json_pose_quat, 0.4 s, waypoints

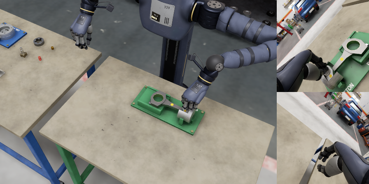R 473 -183 243, 0 0 -100, 100 5 0, 12, tips 15 31 124, 24 59 125, 6 59 125, -10 40 66, -21 39 60. L 431 315 105, 2 0 -100, -97 26 -2, 0, tips 15 -47 122, 24 -47 124, 6 -48 124, -9 -40 61, -21 -39 55. Camera 1150 518 1089, -53 -33 -78, -54 84 0
{"right": {"position": [0.473, -0.183, 0.243], "rotation": [0.002, 0.689, 0.725, -0.001], "gripper": 0.012, "thumb": [0.015, 0.031, 0.124], "index": [0.024, 0.059, 0.125], "middle": [0.006, 0.059, 0.125], "ring": [-0.010, 0.040, 0.066], "little": [-0.021, 0.039, 0.060]}, "left": {"position": [0.431, 0.315, 0.105], "rotation": [0.009, -0.608, 0.794, -0.005], "gripper": 0.000, "thumb": [0.015, -0.047, 0.122], "index": [0.024, -0.047, 0.124], "middle": [0.006, -0.048, 0.124], "ring": [-0.009, -0.040, 0.061], "little": [-0.021, -0.039, 0.055]}}

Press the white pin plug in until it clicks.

{"right": {"position": [0.474, -0.182, 0.243], "rotation": [0.003, 0.690, 0.724, -0.001], "gripper": 0.000, "thumb": [0.015, 0.038, 0.124], "index": [0.024, 0.051, 0.126], "middle": [0.006, 0.051, 0.126]}, "left": {"position": [0.428, 0.315, 0.107], "rotation": [0.001, -0.608, 0.794, 0.002], "thumb": [0.019, -0.071, 0.109], "index": [0.019, -0.036, 0.118], "middle": [0.005, -0.036, 0.116], "ring": [-0.010, -0.041, 0.057], "little": [-0.021, -0.040, 0.052]}}
